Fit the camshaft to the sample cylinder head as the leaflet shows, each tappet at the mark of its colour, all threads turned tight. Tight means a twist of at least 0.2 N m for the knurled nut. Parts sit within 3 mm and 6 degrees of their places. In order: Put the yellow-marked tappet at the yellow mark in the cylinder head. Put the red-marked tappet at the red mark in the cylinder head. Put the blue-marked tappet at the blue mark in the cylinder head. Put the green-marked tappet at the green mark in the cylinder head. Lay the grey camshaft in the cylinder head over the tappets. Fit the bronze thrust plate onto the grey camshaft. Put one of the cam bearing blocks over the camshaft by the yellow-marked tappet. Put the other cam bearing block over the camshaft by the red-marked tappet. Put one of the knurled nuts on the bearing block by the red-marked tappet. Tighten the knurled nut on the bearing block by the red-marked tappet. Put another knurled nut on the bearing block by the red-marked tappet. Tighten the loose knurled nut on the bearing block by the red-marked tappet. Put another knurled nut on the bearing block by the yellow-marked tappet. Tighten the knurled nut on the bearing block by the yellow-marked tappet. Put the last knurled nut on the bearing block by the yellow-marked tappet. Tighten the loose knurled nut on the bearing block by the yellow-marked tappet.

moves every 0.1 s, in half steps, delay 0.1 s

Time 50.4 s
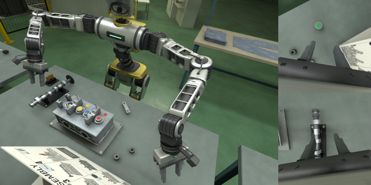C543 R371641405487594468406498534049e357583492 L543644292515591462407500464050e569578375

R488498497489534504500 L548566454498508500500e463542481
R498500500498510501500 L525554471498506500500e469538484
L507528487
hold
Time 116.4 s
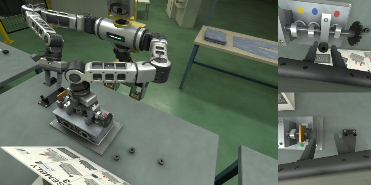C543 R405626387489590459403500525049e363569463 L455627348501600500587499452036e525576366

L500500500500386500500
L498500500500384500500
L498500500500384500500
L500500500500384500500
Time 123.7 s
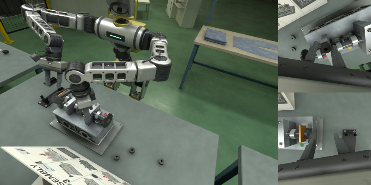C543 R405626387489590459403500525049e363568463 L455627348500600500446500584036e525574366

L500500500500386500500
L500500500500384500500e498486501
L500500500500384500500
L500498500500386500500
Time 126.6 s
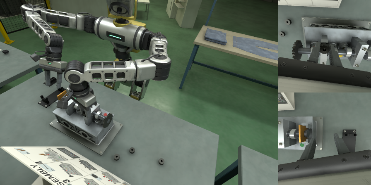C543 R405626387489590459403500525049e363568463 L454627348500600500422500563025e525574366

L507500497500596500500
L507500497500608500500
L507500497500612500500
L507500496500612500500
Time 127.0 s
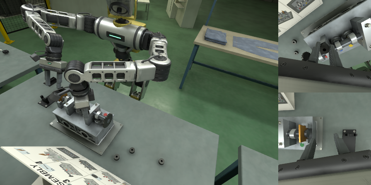C543 R405626387489590459403500525049e363568463 L454627349500600500477500597025e525575366

L507500496500612500500
L508500494498610500500
L508500494498610500500
L508500492498612500500
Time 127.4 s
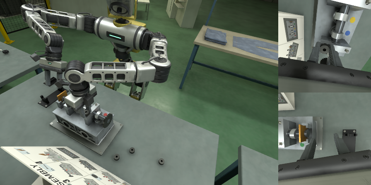C543 R405626387489590459403500525049e363568463 L454627349500600500559500581025e525576365

L506500491498612500500e500494500
L506500491498610500500
L504500491498610500500
L504500493498612500500
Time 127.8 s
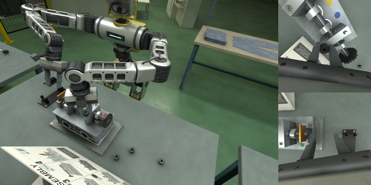C543 R405626387489590459403500525049e363568463 L455627349500600501600500509025e525576365

L503500495498608500500
L504500499500576500500
L506500499500540500500
L507500497500526500500
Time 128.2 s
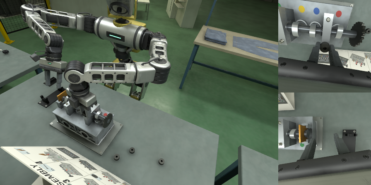C543 R405626387489590459403500525049e363568463 L454627349500600500581500441025e525577365

L507500497500522498500
L505500497499522498500
L505500495498520500500
L505500497500512500500
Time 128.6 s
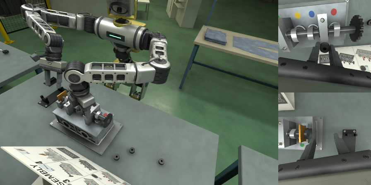C543 R405626387489590459403500525049e363568463 L454627349500600500569500427025e525577365

hold
hold
L500500500500500500500
hold
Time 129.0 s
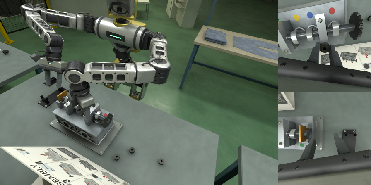C543 R405626387489590459403500525049e363568463 L454627349500600500565500424025e525577365

hold
hold
L502500499500500500511
hold
L500500500500498500500
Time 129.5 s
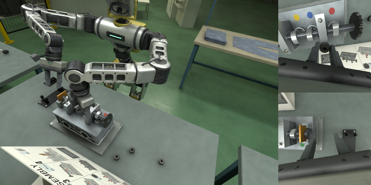C543 R405626387489590459403500525049e363568463 L454627349500600500565500424036e525577365

L500500500500472498500
L502500499500438498500
L502500499500416500500
L502500499498408500500
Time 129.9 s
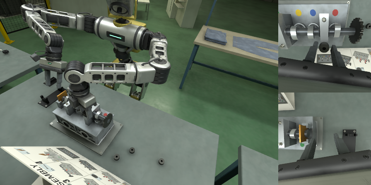C543 R405626387489590459403500525049e363568463 L455627348501600500581500441036e525577365

L500500500500406500500
L500500500500404500500
L500500500500402500500
L500500500500404500500
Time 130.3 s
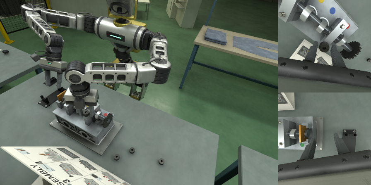C543 R405626387489590459403500525049e363568463 L455627348500600500600500509036e525577365

L500500500500404500500
L500500500500404500500
L500500500500418500500
L500500500500438500464e502492500
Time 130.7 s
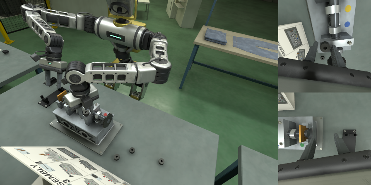C543 R405626387489590459403500525049e363568463 L455627348500600500568500574036e525577365

L500500500500464500500
hold
L499500498500496500500
hold
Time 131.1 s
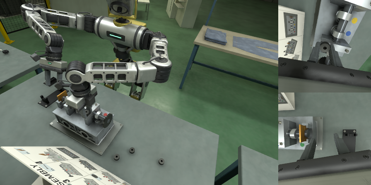C543 R405626387489590459403500525049e363568463 L455627349500600500543500590025e525576365

hold
L499500498500538500500
L499500498500580500500
L499500498500602500500
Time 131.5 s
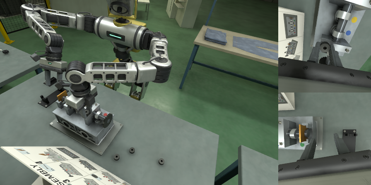C543 R405626387489590459403500525049e363568463 L455627349500600500552500586025e525576365

L500500500500470500500
L501500502500424500500
L500500500
hold
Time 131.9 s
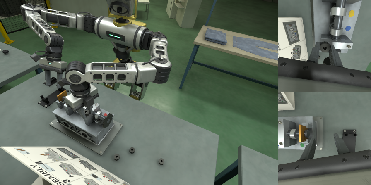C543 R405626387489590459403500525049e363568463 L455627348500600500558500582025e525576365

hold
L500500500500526500500
L500500498500552500500
L498500500500566500500
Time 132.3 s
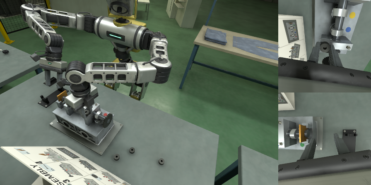C543 R405626387489590459403500525049e363568463 L455627348500600500561500579025e525576365

L498500500500568500500
L500500500500558500500
L500500500500542500500
L500500500500526500500
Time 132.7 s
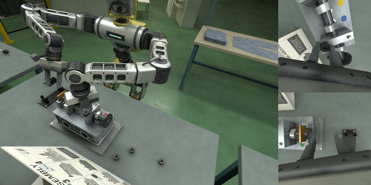C543 R405626387489590459403500525049e363568463 L455627348500600500590500543025e525577365

hold
hold
L501500502502502500511
hold
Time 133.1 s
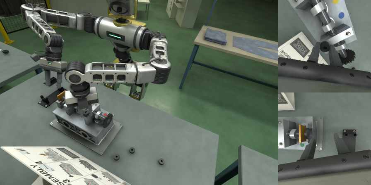C543 R405626387489590459403500525049e363568463 L455627348500600500594500533025e525577365

L500500500
hold
L500496500
L502466499498494500500
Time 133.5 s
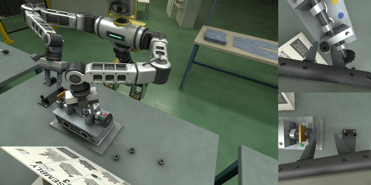C543 R405626387489590459403500525049e363568463 L455627348500600501595500532036e525577365

L512436494498484500500
L543434481493462503500
L575450468488440506503
L589472463483428510500
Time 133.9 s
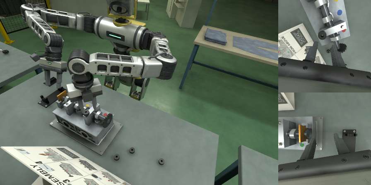C543 R405626387489590459403500525049e363568463 L462616345499600496585503552036e529572366

L587492463480426514500e600492513
L578504465479426518500
L574510466481428520500
L571514467484428525500
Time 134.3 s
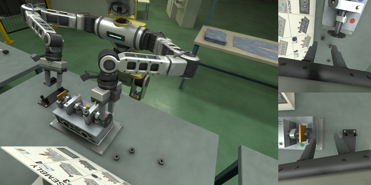C543 R405626387489590459403500525049e363568463 L480614338493598479543522588039e550571368

L569516469487428528504
L566518472491428529500
L564520474496428528500
L566524474501428529500
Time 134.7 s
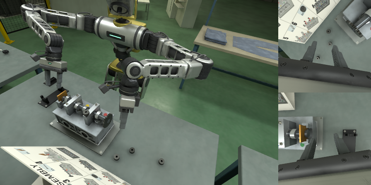C543 R405626387489590459403500525049e363568463 L495618331489593465485533593043e567575375

L565528476506426528500
L565530478512426526500
L563532478517428524503
L562536480520428521500
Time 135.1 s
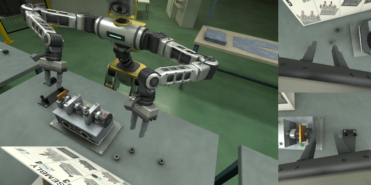C543 R405626387489590459403500525049e363568463 L510624326489593465432519571043e577580381

L563540484525428516500e510502511
L561544486528428513500
L561548484526428510500
L561556486528428504500
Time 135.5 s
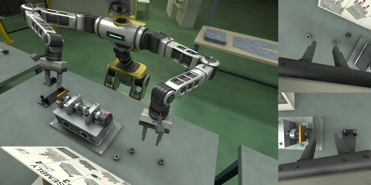C543 R405626387489590459403500525049e363568463 L524633322493597478403499525046e580581383

L559562487528428503500
L554576488523428499500
L548586489519430498500
L533582491513444497500
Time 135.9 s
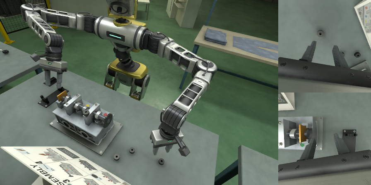C543 R405626387489590459403500525049e363568463 L536649319499600496405497469046e578585381

L517568496507464497500
L506540499500482498500
hold
hold
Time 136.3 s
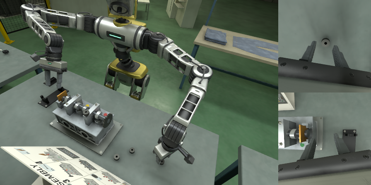C543 R405626387489590459403500525049e363568463 L540661318500600500415500447046e575589379

hold
L499518498
L499536498
L499536498
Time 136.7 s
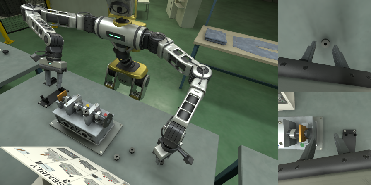C543 R405626387489590459403500525049e363568463 L540664318500600500415500447046e575590379

L500526500500500500460
L500514500500500500460
L500506500500500500460
L500502500500500500490
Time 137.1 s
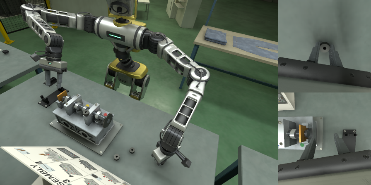C543 R405626387489590459403500525049e363568463 L539668318500600500415500447025e573592378

L500502500500500500490
L500502500500500500490
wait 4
L498470501
L488438506498498501500
L468416515491496504500e525464514
L447408526485494505500
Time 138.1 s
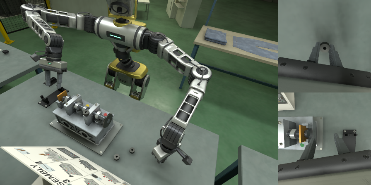C543 R405626387489590459403500525049e363568463 L538662318500600499416499446025e575590379

L431408533477492509500
L421414537471492512500
L415422540466492513500
L410426541468490513500
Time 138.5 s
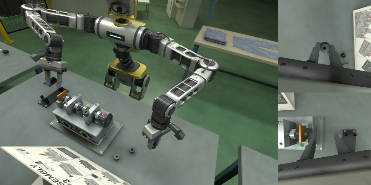C543 R405626387489590459403500525049e363568463 L524642325495598481419484443025e581584384

L407430546479490511500
L406434550490490508500
L407442554505490503500e437476454
L406446560519490498500e418470448
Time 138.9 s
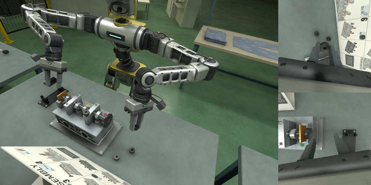C543 R405626387489590459403500525049e363568463 L504626335489592463425468442025e577581381

L405452564530490495500e399468448
L404456566535490492500e389466456
L400462567535492492500
L402476567530494493500
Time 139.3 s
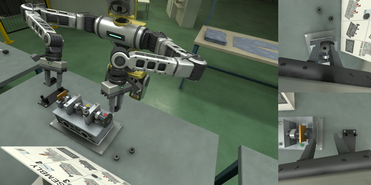C543 R405626387489590459403500525049e363568463 L483615349495598481430483431025e556574370

L412508559522494495500
L430540545515494497500
L461556526
L488552507
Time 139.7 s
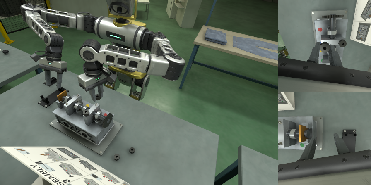C543 R405626387489590459403500525049e363568463 L463616362500600499433500426025e535573366

L500532500500500500500
hold
hold
hold
